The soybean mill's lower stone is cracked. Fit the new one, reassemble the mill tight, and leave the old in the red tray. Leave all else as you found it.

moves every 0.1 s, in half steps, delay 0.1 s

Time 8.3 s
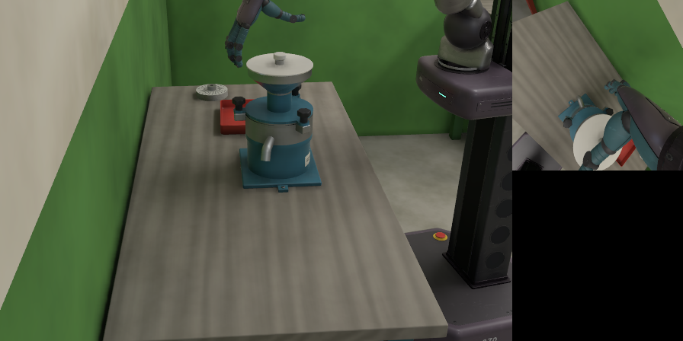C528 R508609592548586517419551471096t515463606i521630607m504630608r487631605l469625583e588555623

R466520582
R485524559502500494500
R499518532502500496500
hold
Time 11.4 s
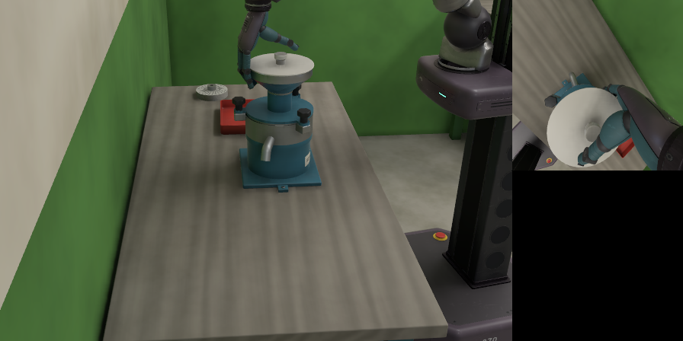C528 R511628613555581520424559472096t515482621i521617618m504606625r488603621l472601604e588553628

Rm500495500r500500501l500496502
Rt500504502m500499500r500502500l500496502
Rt500504501m500501500r500502500l500495502
Rl500499501
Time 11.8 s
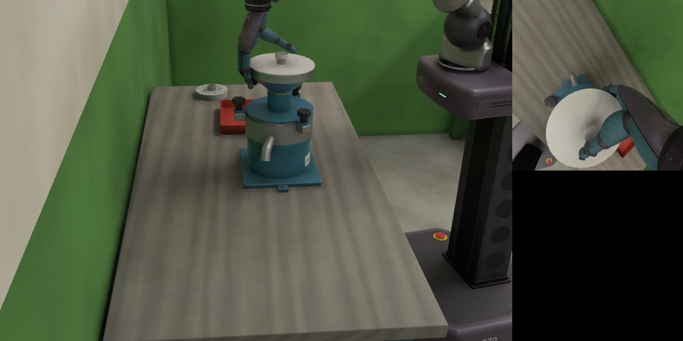C528 R511628613555581520424559472096t515489623i521617618m504603625r487602622l472596607e588553628

Rt500507501l500501500
hold
Rt500503501
Rt500511503i500492503m500495500r500502500l500506497
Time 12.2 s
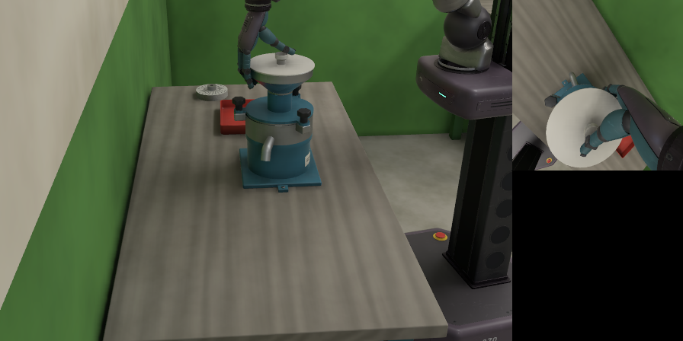C528 R511628613555581520424559472096t515494624i521617618m504604625r487602621l472597606e588553628

Rt500525504i500486505m500491501
Rt501536502i500482506m500487501r500499501
Rm500487501r500496501
Ri499487504r500495501l500499500
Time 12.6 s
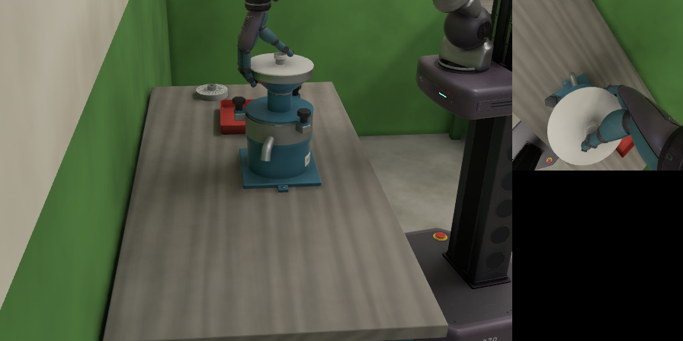C528 R511628613556581520424559472092t515500626i521610620m504602625r487603622l472602603e588553628

Rm500486501
Rt501532500r500501500l500502499
Rl500504498
hold
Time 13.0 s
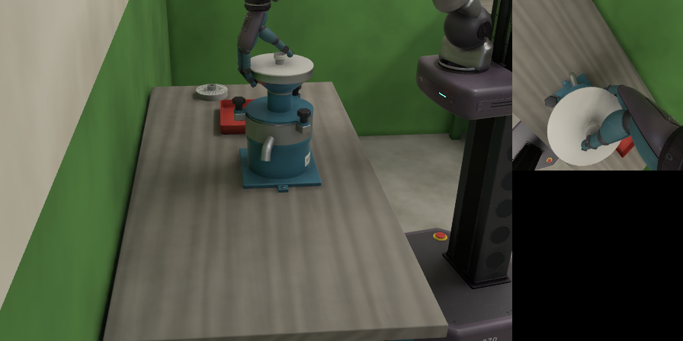C528 R511628613556581520424559472090t515501626i521610620m504602626r487602622l472603603e588553628

Rt501531500r501497500l500499501
R502490502l500498501
R502472502r500499500
R502452502r500503500l500501499e508494500
R502440502e508494500
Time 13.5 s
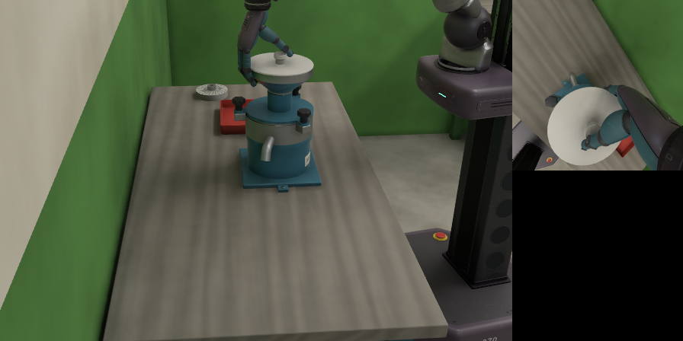C528 R511627613556581520424559472090t515501626i521610620m504602626r488601622l472602604e588553629

R508438490r500498500l500503498
R519446469
R535462438500502500500
R550480412500504500500r500503500
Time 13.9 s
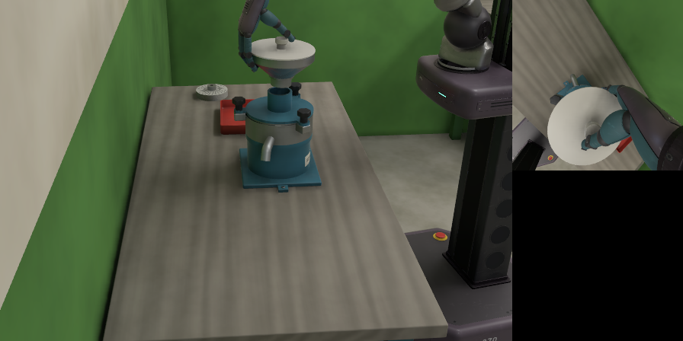C528 R512617611555581520424559472090t515501626i520610620m504602626r487601622l472605602e590551628

R559498391500506500500
R563514385500506500500t500530500i500488504r500501500
R563526383500506498500r500496501
R563532385498506498500
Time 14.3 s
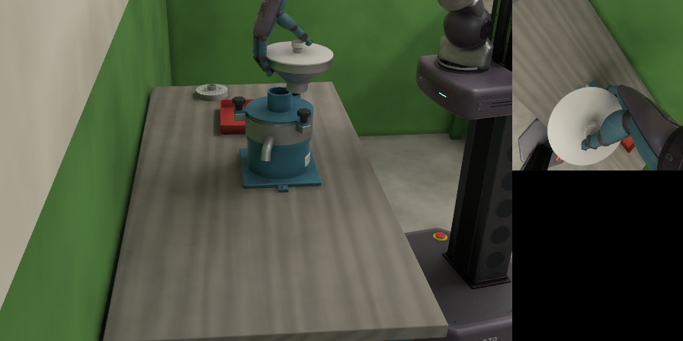C528 R521616594556581519423559475090t515501626i520610620m504602626r487604622l472605601e596550624

R563538387498506500500
R563546391500506500500e528518451
R559554395500506500500
R554564403500506500500
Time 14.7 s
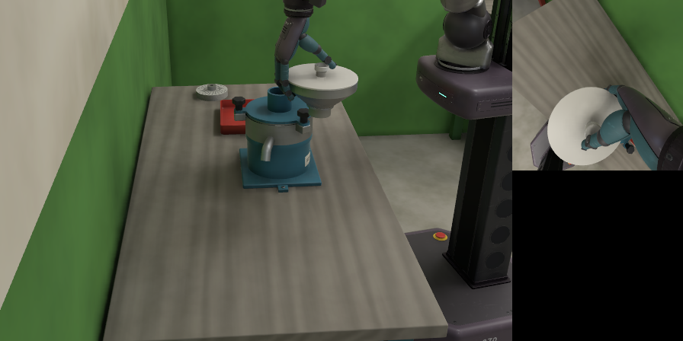C528 R533623574556581516422559477090t515501626i521610620m504602626r487601623l472605601e601551616

R541568426
R526568457
R513552481
R506530496
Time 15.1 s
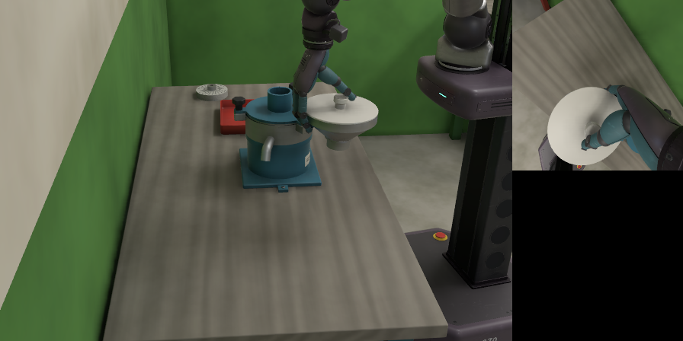C528 R540635560557581515422559479090t515501626i521610620m504602626r487601623l472605601e604555609

hold
hold
Rt499529500m501485500
hold
hold
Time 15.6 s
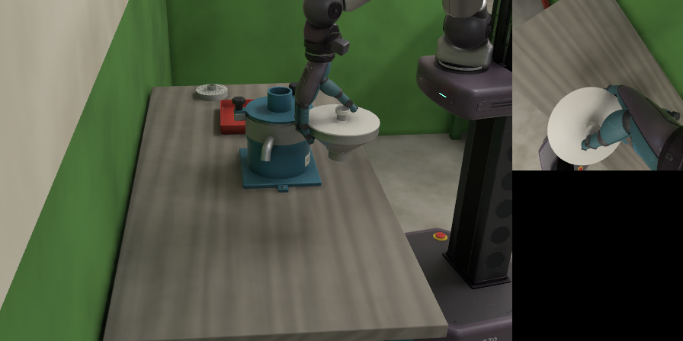C528 R541639559557581515422559479090t515501626i521610620m504602626r487601623l472605601e603556608

R500502502e500510496
R500516502e500522496
R502532502e500538496
R502546502e500548498
R502558504e498554498
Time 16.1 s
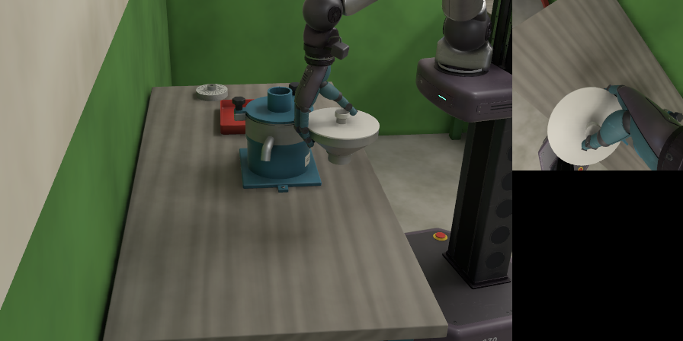C528 R541642559557581515422559479090t515501626i521610620m504602626r487601623l472605601e604559608

R500558504e498556498
R500554504e498556498
R500550502e498554498
R502544502e498552500
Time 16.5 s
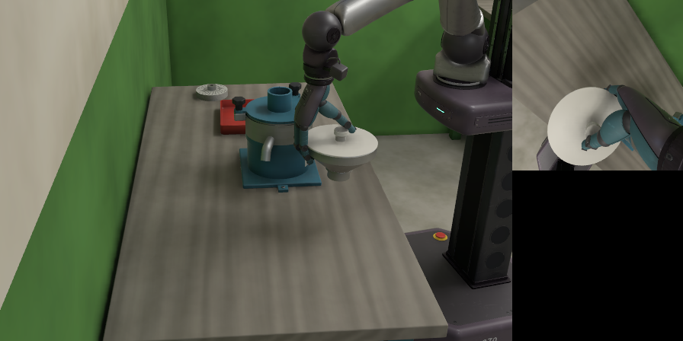C528 R541652559557581515422559479090t515501626i521610620m504602626r487601623l472605601e603568607

R502548502e498552500
R500548502e498554500
R500548502e498554498
R500548502e500554498
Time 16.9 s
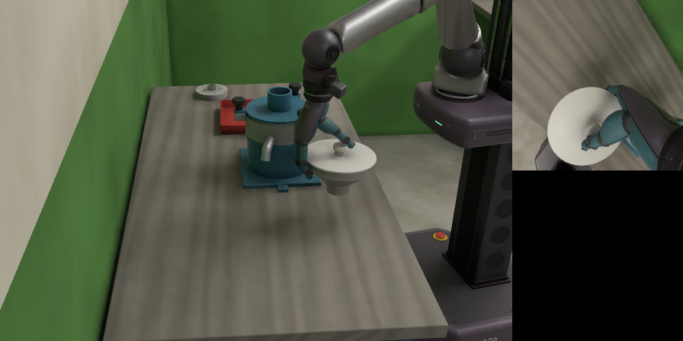C528 R541661559557581515422559479090t515501626i521610620m504602626r487601623l472605601e603577607

R502546502e500552498
R502546502i500489503r500497500e500552500
R502544502e500552500
R500538502r500499500e500550502
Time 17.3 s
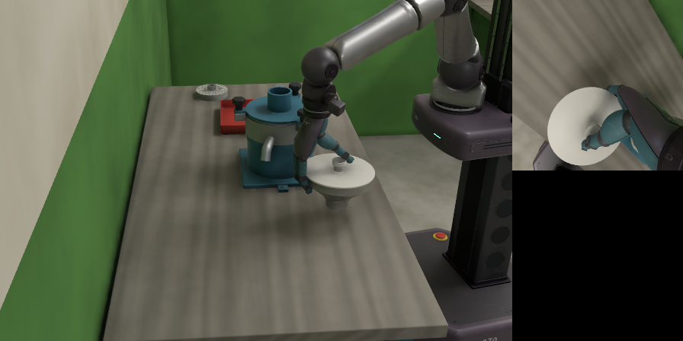C528 R541670559557581515422559479090t515501626i521610620m504602626r487601622l472605601e603586607

R500526502r500503500e500540502
hold
Rm500485501r500497501
hold
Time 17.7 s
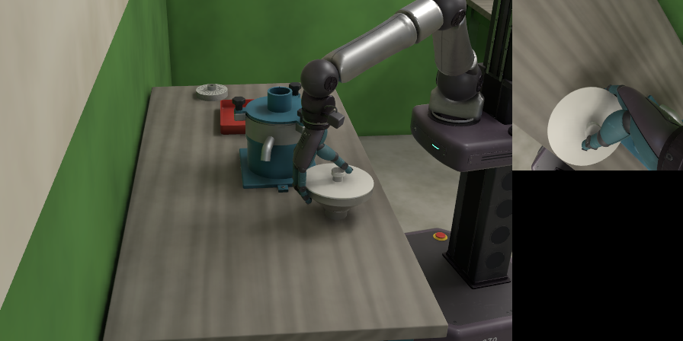C528 R541675559557581515422559479090t514501626i521609620m504602626r487603622l472605601e604593608

hold
Rt500519502i500494503m500490501r500499500
Rt500504501i500499501m500498501r500501500
R502498502t500499500i500501499m500502500r500502500l500502499
R500498502t500499500i500503497m500504499r500505499l500504498
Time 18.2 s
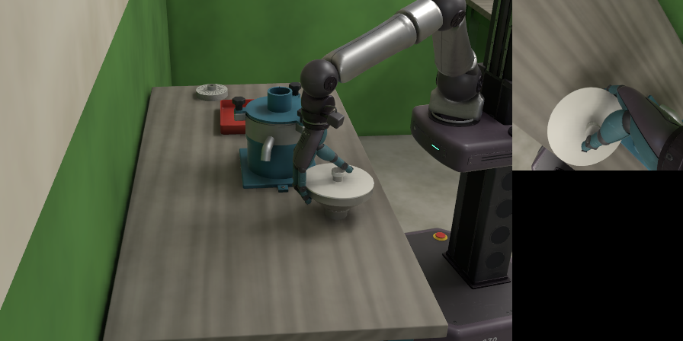C528 R541675559557581515422559479093t514498626i521611620m504602626r487601623l472605601e603593608

Rt500496499i500507495m500509496r500509496l500507495
R498494502t500481492i500517488m500517489r501513493l499512490
R492486500t501476489i500514491m500515491r501510494l499508493
R486476499t502481490r500511493l500505496
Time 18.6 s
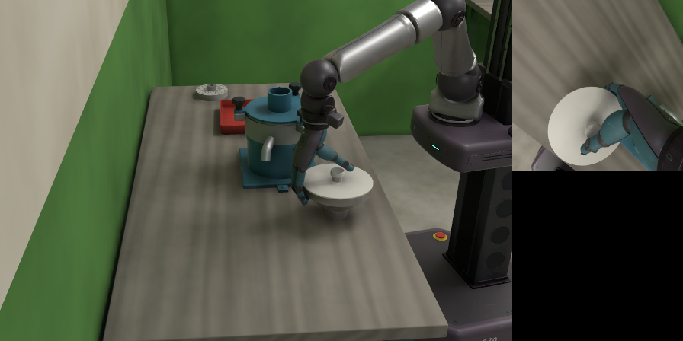C528 R541675559557581515422559479096t514491624i521620614m504613621r487611619l472613596e603593608

R480470497t501491495i500500501l500501499
R478464495t501497498i500495504l500501499
R472458495i500493506
R468450495t497500499
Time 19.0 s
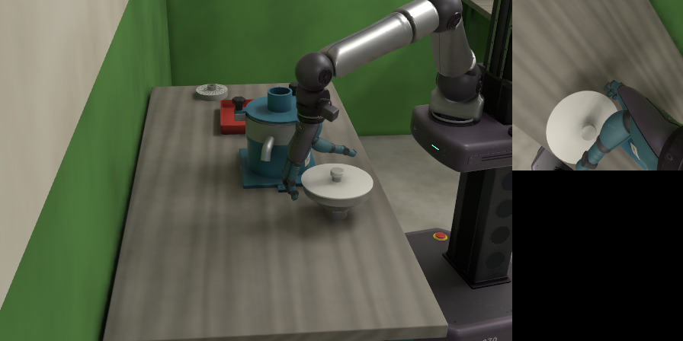C528 R538670558557581515422559479096t516472615i521626610m504622616r487622612l472618592e601595608

R466448494t499500499i500498502
R470452495
R480468497
hold
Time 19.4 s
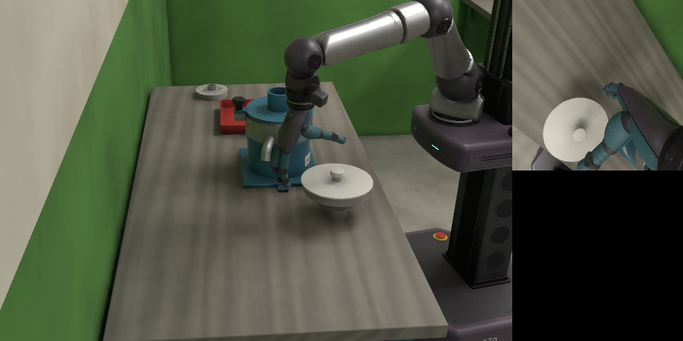C528 R532662556557581515422559479096t515473614i521621614m504622616r487622612l471618591e596598608

hold
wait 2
Rt501500500i500499501
Rt501503503i501496504m501497502r500491503l500499501
Rt503507506i502491507m502492505r500458505l501478513
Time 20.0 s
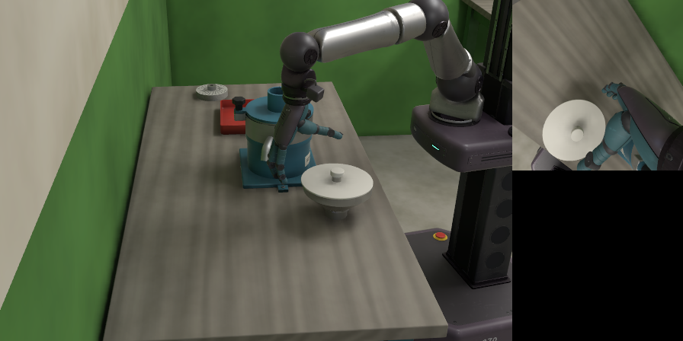C528 R530660556557581515422559479096t514473614i521621614m504622616r487622612l471618591e595599608

Rt502512507i502487508m502488508r502426480l505442511
Rt502512506i502488506m502488507r503435455l507427481
Rt499508503i501493503r504467454l506449455
Rt498504502r502493475l504481462
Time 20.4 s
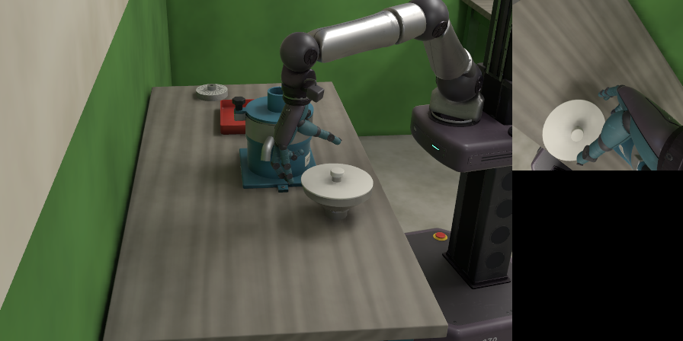C528 R530660556557581515422559479096t517484621i523608623m506610623r489547592l475558600e595599608

Rr500499492l501499483
hold
Rr500500499l500500498
R500494508498500502500t500513501i500488501m500491500r500500499
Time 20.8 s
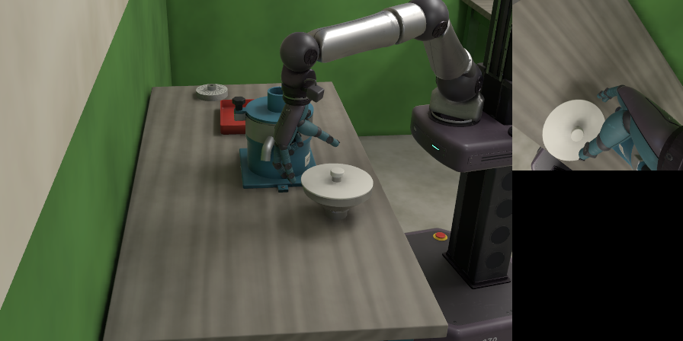C528 R530660556557581515422559479096t515488623i524606624m507607625r490540567l479539561e595599608

R501482526496502510500t500517501i500484501m500487500
R502466550495502520500t500514500i500486500m500487500
R506448578492504538500t500513500i500488500m500487500
R507436600490508552500t500507500i500488500m500488500
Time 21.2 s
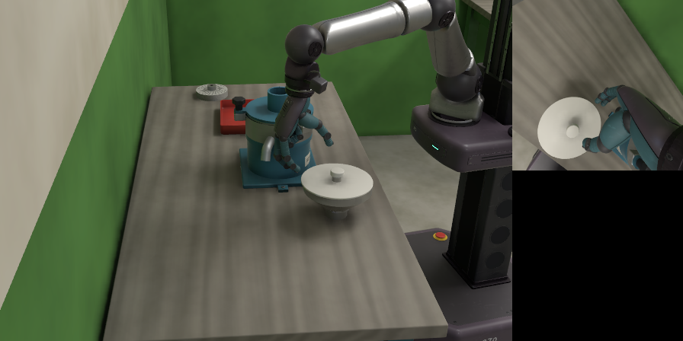C528 R530657561551585513418553479071t515505624i524589625m507593625r490540566l478539560e599594610

R509432614489514563500t500507500i500494500m500488500
R510434620491520564500t500505500i500495500m500495500
R507444618493526556500m500496500
R505458608496528546500t500504500i500497500l501500499
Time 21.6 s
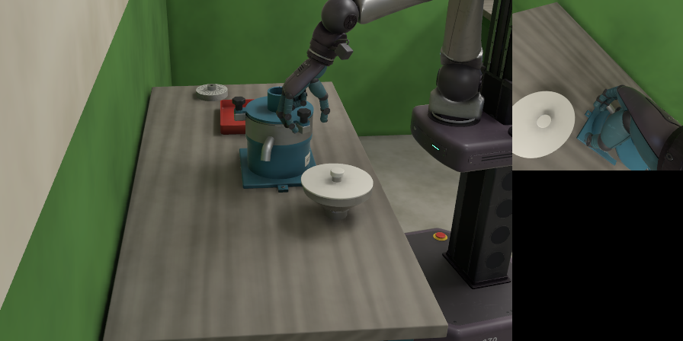C528 R529646579518598503403519485052t515513624i524579625m507580625r490540566l478539560e620576626

R504482586497526530500t500500501i500499500m500499500
R503506562501520518500t500507500i500497500m500497500e533490526
R502528536500514508500t500501500i500501500m500499500
R501536516t500499500i500501500
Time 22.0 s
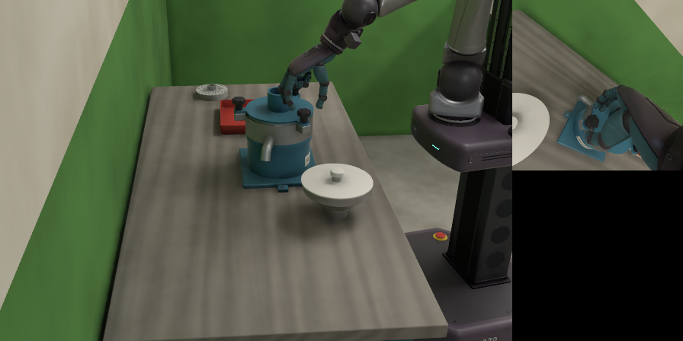C528 R529644593501600500400501499044t515518625i524576625m506578625r490540566l479539559e631571639

R500528506t500497500
hold
hold
hold
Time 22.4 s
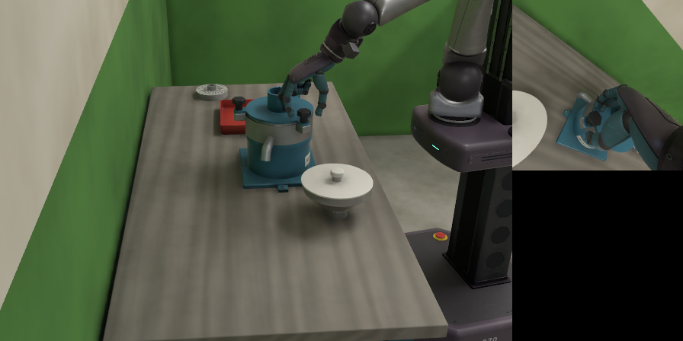C528 R529648594500600500400500501047t515515624i524578625m506578625r490540566l479539559e631571637

R478498511
R457498520
R449498524
R459498520
R466498510500500502500t500508500
